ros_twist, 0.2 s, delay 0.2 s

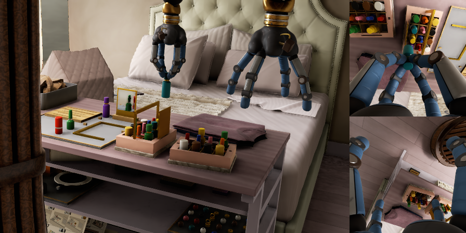R 414 -502 326, 0 0 -100, 0 100 0, 195, tips 0 -110 179, 109 0 179, 0 109 179, -109 0 179. L 613 6 290, 0 1 -100, -93 36 1, 16, tips 0 18 178, 17 -1 179, -1 -18 179, -19 1 178. Base. Camera -594 -1002 553, 76 60 -26, 63 -77 6

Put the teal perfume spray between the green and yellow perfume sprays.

right_twist: {linear: {x: 0.000, y: 0.000, z: 0.000}, angular: {x: 0.00, y: 0.00, z: 0.00}}
right_gripper: {position: 0.195}
right_thumb: {thumb_x: 0.000, thumb_y: 0.000, thumb_z: 0.000}
right_index: {index_x: 0.000, index_y: 0.000, index_z: 0.000}
right_middle: {middle_x: 0.000, middle_y: 0.000, middle_z: 0.000}
right_ring: {ring_x: 0.000, ring_y: 0.000, ring_z: 0.000}
left_twist: {linear: {x: 0.061, y: -0.274, z: 0.031}, angular: {x: 0.00, y: 0.00, z: 0.00}}
left_gripper: {position: 0.002}
left_thumb: {thumb_x: 0.000, thumb_y: 0.000, thumb_z: 0.000}
left_index: {index_x: 0.000, index_y: 0.000, index_z: 0.000}
left_middle: {middle_x: 0.000, middle_y: 0.000, middle_z: 0.000}
left_ring: {ring_x: 0.000, ring_y: 0.000, ring_z: 0.000}
cmd_vel: {linear: {x: 0.000, y: 0.000}, angular: {z: 0.00}}
